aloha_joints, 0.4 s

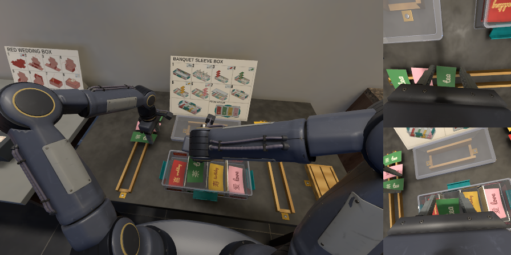R joints -30 28 22 118 -66 47 101, 394 28 131, 50 7 -86, -8 -99 -12, 58. L joints 22 37 30 94 -43 62 -71, 496 243 53, 0 0 -100, -99 14 0, 63. Torso joints 444. Base. Camera 50 11 655, 65 9 -76, 13 -99 0
[0.392, 0.640, 0.523, 1.644, -0.758, 1.080, -1.245, 0.57, -0.521, 0.488, 0.386, 2.065, -1.146, 0.828, 1.771, 0.52, 0.444, 0.000, 0.000, 0.000]

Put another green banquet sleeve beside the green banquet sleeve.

[0.388, 0.641, 0.523, 1.644, -0.758, 1.080, -1.241, 0.57, -0.518, 0.486, 0.385, 2.068, -1.148, 0.824, 1.770, 0.47, 0.444, 0.000, 0.000, 0.000]
